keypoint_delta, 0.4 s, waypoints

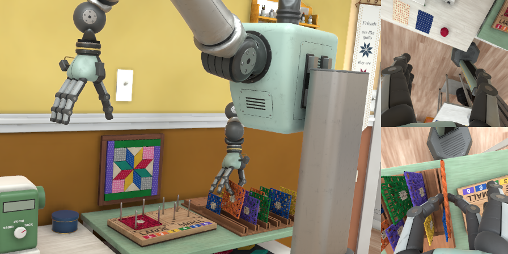R 205 482 1733, 6 96 -27, -87 -9 -49, 1, tips 0 -9 144, 23 86 141, 0 10 146, -23 89 140. L -246 151 1130, 0 100 0, 63 0 78, 126, tips 0 76 145, 23 -74 147, 0 -74 147, -23 -74 147. Base. Camera 635, 1 14 99, 100 -8 0

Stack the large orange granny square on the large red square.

R468483476427499506434493516t500511495i500494504m500480491r500494504 L500500500 B500500500
